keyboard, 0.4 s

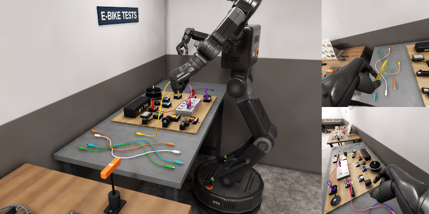R 178 306 1970, 23 82 -52, -92 0 -40, 10, tips 15 29 124, 15 65 126, 7 43 74, -10 40 66, -21 39 59. L 66 305 997, -4 95 30, 99 0 13, 0, tips 17 -36 124, 16 -56 126, 7 -45 63, -10 -43 56, -22 -42 51. Base. Camera 1421, -1 35 94, 100 2 0

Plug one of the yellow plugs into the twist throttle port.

L> a60 r25 w95 i3 e5 x1 thumb -1 3 1 index -1 -4 2 little -1 -1 -1
